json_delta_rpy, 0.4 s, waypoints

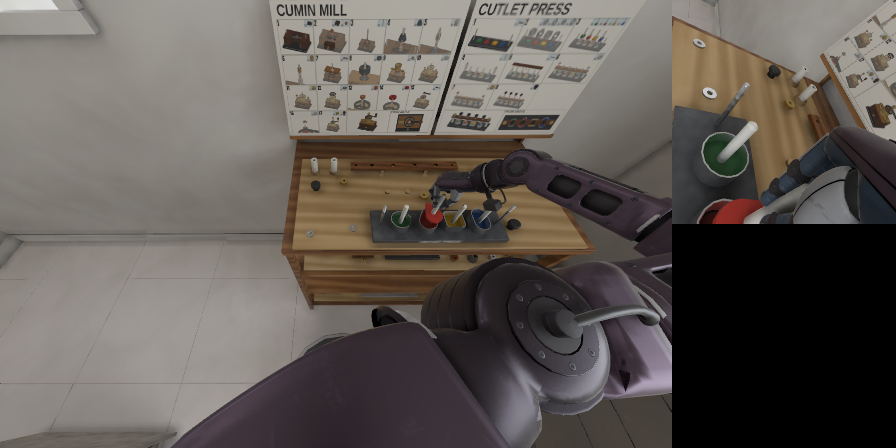R 293 -456 140, 0 1 -100, 94 33 0, 4, tips 12 28 105, 21 44 106, 5 46 105, -8 35 49, -18 34 44. Base. Head -30 57. Camera 109 -39 610, 47 -27 -84, -50 -87 0

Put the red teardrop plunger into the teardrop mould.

{"arm": {"position": {"x": -0.7, "y": -0.7, "z": -12.8}, "rotation": {"roll": -0.4, "pitch": 0.1, "yaw": -0.4}, "grip": 0.00, "thumb": {"thumb_x": 3.1, "thumb_y": 7.9, "thumb_z": -2.5}, "index": {"index_x": -1.8, "index_y": -5.9, "index_z": -2.0}, "middle": {"middle_x": 0.0, "middle_y": -2.0, "middle_z": -0.4}, "ring": {"ring_x": -0.1, "ring_y": -0.1, "ring_z": 0.2}, "little": {"little_x": 0.7, "little_y": 0.0, "little_z": 0.5}}}
